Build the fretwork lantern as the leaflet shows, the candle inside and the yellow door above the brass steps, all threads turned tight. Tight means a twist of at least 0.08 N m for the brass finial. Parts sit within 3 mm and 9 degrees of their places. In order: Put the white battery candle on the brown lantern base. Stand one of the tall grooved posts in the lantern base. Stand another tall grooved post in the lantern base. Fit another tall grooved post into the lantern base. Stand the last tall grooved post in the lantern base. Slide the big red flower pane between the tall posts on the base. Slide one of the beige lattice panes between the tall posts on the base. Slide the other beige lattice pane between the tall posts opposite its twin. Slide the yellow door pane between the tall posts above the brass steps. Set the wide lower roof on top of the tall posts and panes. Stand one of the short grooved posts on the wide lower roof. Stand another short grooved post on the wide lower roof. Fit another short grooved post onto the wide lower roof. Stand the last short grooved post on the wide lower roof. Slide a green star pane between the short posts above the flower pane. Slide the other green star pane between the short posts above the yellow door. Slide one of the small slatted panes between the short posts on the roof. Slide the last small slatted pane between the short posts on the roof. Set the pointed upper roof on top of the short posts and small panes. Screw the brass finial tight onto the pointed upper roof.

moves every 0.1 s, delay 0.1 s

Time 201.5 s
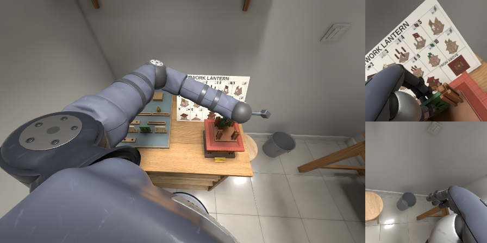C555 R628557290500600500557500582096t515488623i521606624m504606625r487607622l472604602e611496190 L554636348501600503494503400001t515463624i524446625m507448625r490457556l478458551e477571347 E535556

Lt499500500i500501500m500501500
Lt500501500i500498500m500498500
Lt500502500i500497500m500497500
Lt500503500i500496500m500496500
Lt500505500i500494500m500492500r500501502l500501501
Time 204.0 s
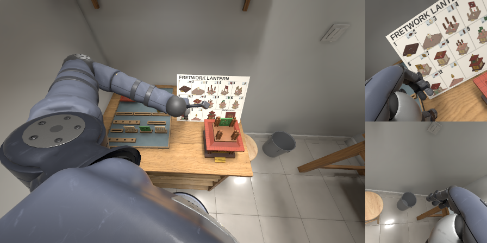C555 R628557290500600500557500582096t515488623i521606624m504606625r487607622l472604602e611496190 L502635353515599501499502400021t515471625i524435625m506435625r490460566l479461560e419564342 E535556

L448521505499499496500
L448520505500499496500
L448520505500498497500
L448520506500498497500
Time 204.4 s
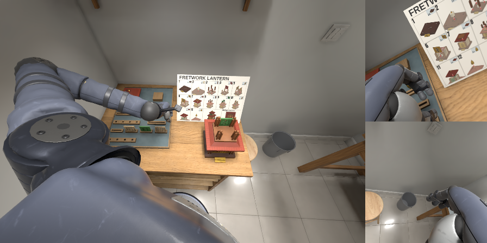C555 R628557290500600500557500582096t515488623i521606624m504606625r487607622l472604602e611496190 L480644355521598501501501400021t515471625i524435625m506435625r490460566l479461560e400558329 E535556

L448521506500498496500
L448521506500498496500
L450522505500499496500
L454525504499499497500
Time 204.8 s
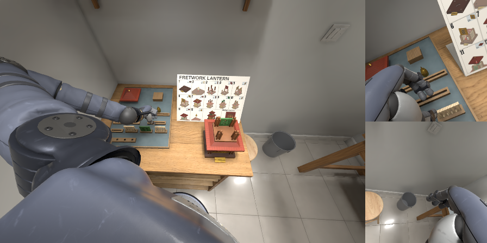C555 R628557290500600500557500582096t515488623i521606624m504606625r487607622l472604602e611496190 L457653358526597502504501400021t515471625i524435625m506435625r490460566l479461560e390551319 E535556

L465526503499499498500
L480523502500499498500
L492516501
L498507500
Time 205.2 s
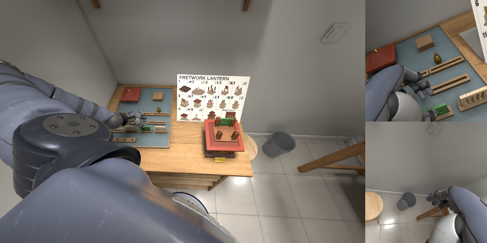C555 R628557290500600500557500582096t515488623i521606624m504606625r487607622l472604602e611496190 L442663359530595501505500400021t515471625i524435625m506435625r490460566l479461560e390551318 E535556

L500501500
hold
hold
L500509500
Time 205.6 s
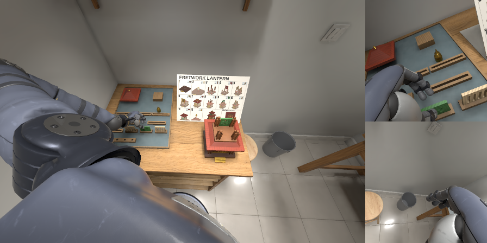C555 R628557290500600500557500582096t515488623i521606624m504606625r487607622l472604602e611496190 L442665359530595501505500400021t515471625i524435625m506435625r490460566l479461560e390552319 E535556

L500517500
L500520500
L500517501
L500510500
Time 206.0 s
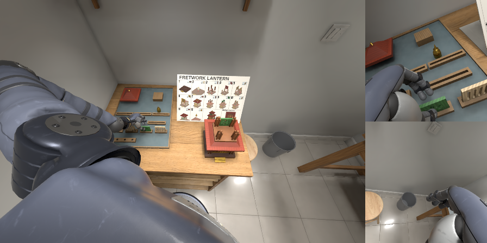C555 R628557290500600500557500582096t515488623i521606624m504606625r487607622l472604602e611496190 L442671359530595501505500400021t515471625i524435625m506435625r490460566l479461560e393556321 E535556

L500503499
hold
Lt500495500i500503500m500504500
Lt500494500i500504500m500505500
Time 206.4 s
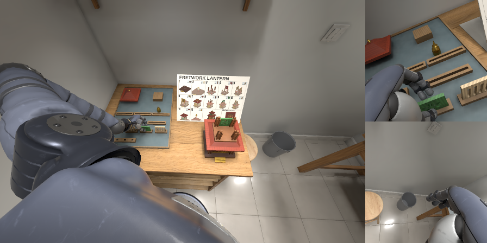C555 R628557290500600500557500582096t515488623i521606624m504606625r487607622l472604602e611496190 L442674359530595501505500400021t515471625i524435625m506435625r490460566l479461560e394558323 E535556

Lt500494500i500504500m500505500
Lt500495500i500504500m500505500
Lt500495500i500504500m500505500
Lt500495500i500505500m500505500
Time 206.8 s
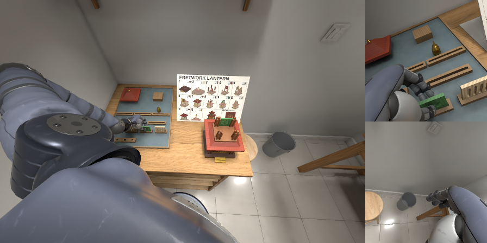C555 R628557290500600500557500582096t515488623i521606624m504606625r487607622l472604602e611496190 L442674359530595501505500400009t515465625i524439625m506441625r490460566l479461560e394558322 E535556

Lt500495500i500505500m500505500
Lt500500499i500505500m500500499
hold
Lt501490497i499502499m500504498l500500499
